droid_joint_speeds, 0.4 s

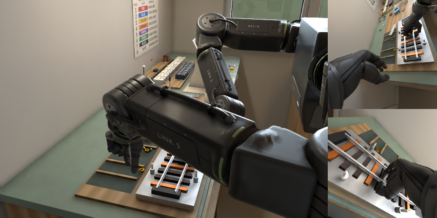R joints 96 -2 -122 115 49 -81 132, 387 63 35, 0 -1 -100, 100 -6 0, 5, tips 15 26 90, 15 52 91, 6 36 62, -8 34 55, -18 33 50. L joints 84 82 -84 113 106 -57 -29, 453 302 172, 0 0 -100, -58 82 1, 16, tips 13 -25 105, 20 -53 105, 5 -53 105, -9 -34 55, -18 -33 50. Torso joints 745. Base. Camera 248 750 514, 27 -87 -41, -96 -30 0

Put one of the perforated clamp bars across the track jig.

[0.12, 0.06, 0.07, 0.08, 0.10, 0.00, -0.04, 0.90, 0.000, -0.008, 0.003, 0.000, 0.008, 0.000, 0.000, 0.000, 0.000, 0.000, 0.000, 0.000, 0.000, 0.000, 0.000, 0.00, 0.00, 0.00, 0.00, 0.00, 0.00, 0.00, 0.81, 0.000, 0.000, 0.000, 0.000, 0.000, 0.000, 0.000, 0.000, 0.000, 0.000, 0.000, 0.000, 0.000, 0.000, 0.000, 0.000, 0.000, 0.000, 0.000]
